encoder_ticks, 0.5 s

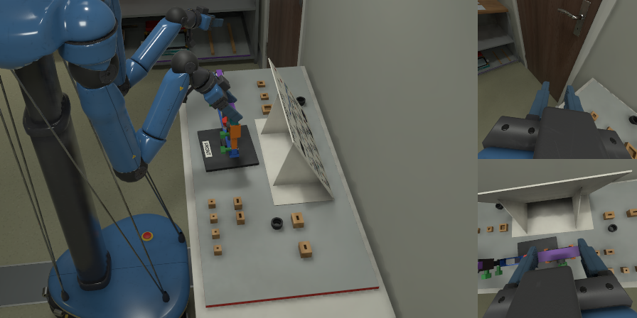R joints -39 1 141 -21 -109 21, 421 -44 285, 61 4 -79, 8 -100 0, 73. L joints 43 -10 127 0 -54 0, 422 532 245, 65 61 -45, 68 -73 0, 30. Torso joints 711. Base. Camera 266 -1349 1348, 9 71 -70, 99 -13 0
1609,2062,3651,1805,810,2285,73,2536,1933,3492,2047,1436,2049,30,711,0,0,2048

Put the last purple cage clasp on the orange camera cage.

1611,2047,3643,1812,830,2293,62,2536,1933,3493,2047,1435,2048,30,711,0,0,2048
